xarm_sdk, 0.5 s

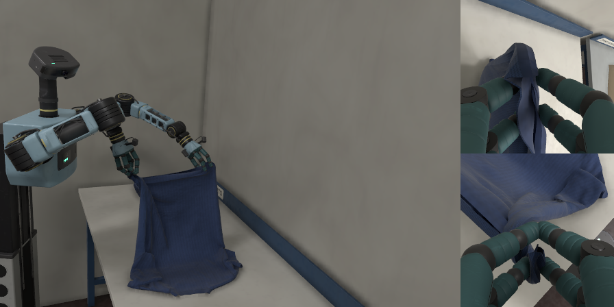R 336 106 1196, 42 -4 -91, -43 -89 -16, 0, tips 19 -4 131, 19 5 132, -19 7 131, -19 -9 133. L 635 253 1190, 68 -35 -64, 26 -70 66, 0, tips 19 4 131, 19 -11 133, -19 -7 132, -19 5 131. Base. Camera 650 -1464 1750, 5 96 -27, 100 -2 9
right.set_servo_cartesian([336.1, 106.4, 1196.1, -169.8, -23.1, -29.6])
right.set_gripper_position(0)
right.move_thumb(18.6, -3.7, 131.1)
right.move_index(18.6, 5.5, 132.1)
right.move_middle(-18.6, 7.0, 131.5)
right.move_ring(-18.6, -9.3, 132.6)
left.set_servo_cartesian([634.8, 253.2, 1189.8, 133.9, -22.7, 42.2])
left.set_gripper_position(0)
left.move_thumb(18.7, 4.4, 131.2)
left.move_index(18.6, -11.2, 133.0)
left.move_middle(-18.6, -7.4, 132.1)
left.move_ring(-18.6, 5.5, 131.0)
base.move(0.0, 0.0, 0.0)

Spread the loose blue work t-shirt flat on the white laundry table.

right.set_servo_cartesian([336.1, 105.2, 1196.3, -169.8, -23.0, -29.5])
right.move_thumb(18.6, 22.8, 113.8)
right.move_index(18.6, -33.2, 101.2)
right.move_middle(-18.6, -31.2, 102.2)
right.move_ring(-18.6, 31.6, 102.4)
left.set_servo_cartesian([634.8, 252.2, 1190.0, 134.0, -22.9, 42.2])
left.move_thumb(18.4, -22.9, 113.3)
left.move_index(18.6, 31.0, 102.0)
left.move_middle(-18.6, 31.1, 102.2)
left.move_ring(-18.6, -31.0, 102.6)
base.move(0.1, -0.2, 0.0)
